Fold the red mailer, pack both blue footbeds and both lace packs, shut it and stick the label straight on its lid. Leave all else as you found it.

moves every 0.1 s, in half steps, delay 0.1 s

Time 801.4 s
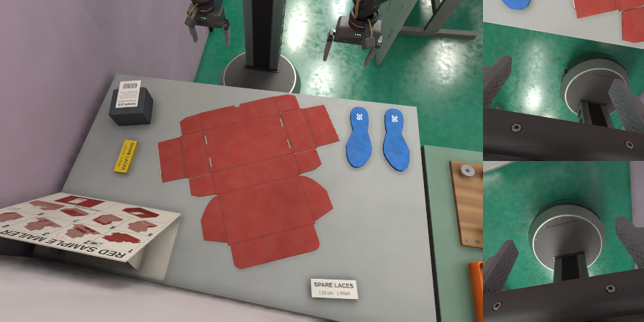C566 R464671441500600500403500524110e449640513 L571657399500600500403500524110e616563431

hold
B503500498
B513500492
B525500483
B537499475
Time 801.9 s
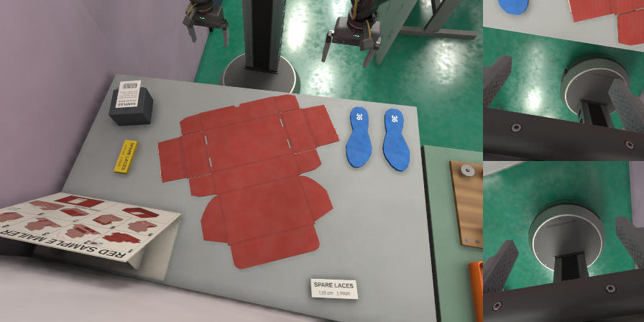C566 R462671439500600499403500526110e448640512 L568656396500600499403500526110e614563428

R494506492 L493506490 B547499468
B555498465
B562498461
L498498500 B564498459
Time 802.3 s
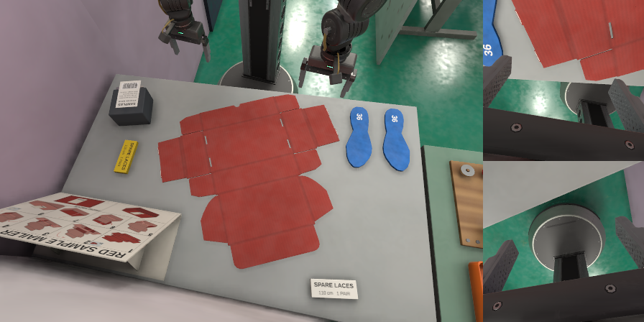C566 R445671423500600500406500535110e440640499 L546657369500600500406500535110e598563400

B565498458
R498500500 B562497459
B557498463
B549498469
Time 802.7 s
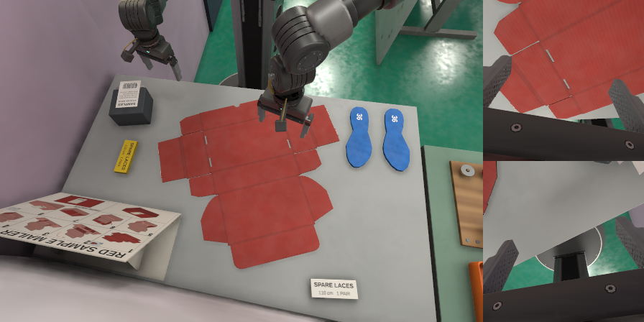C566 R422672406500600500412500547110e426640482 L516657340500600500412500547110e570563364

B539499475
B528499482
R507496505 L508496507 B516499490
B506500499
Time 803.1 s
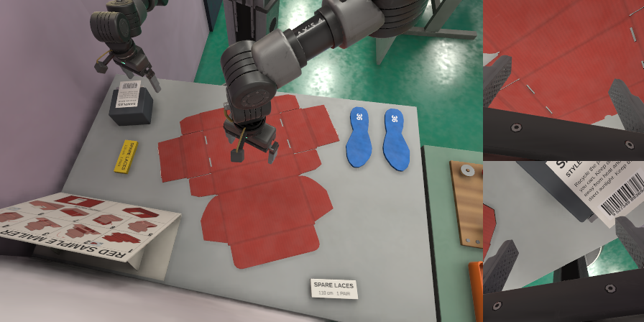C566 R408672397500600500415500553110e416640471 L496657325500600500415500553110e549563342

B502500511
B503500523
L504500501 B505500535
B507500546
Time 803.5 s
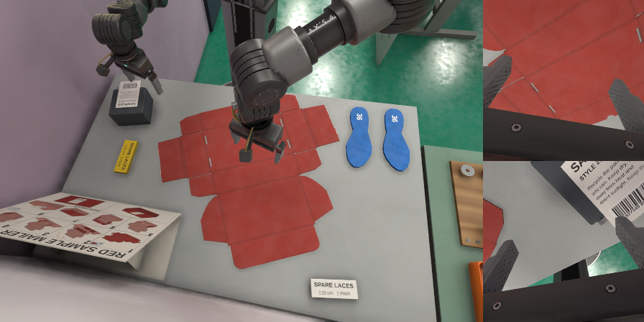C566 R413671392500600500412500547110e416640466 L506657326500600500412500547110e557563345

L502502498 B509500556
R502500498 L502500500 B511500564
L504498502 B512500571
R504498500 B512500575
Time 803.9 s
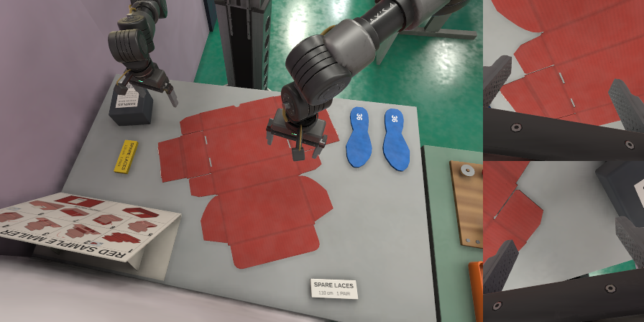C566 R426671378500600500406500533110e417640454 L529657327500600500406500533110e574563353

B513501579
B513501579
B513501577
B512501571
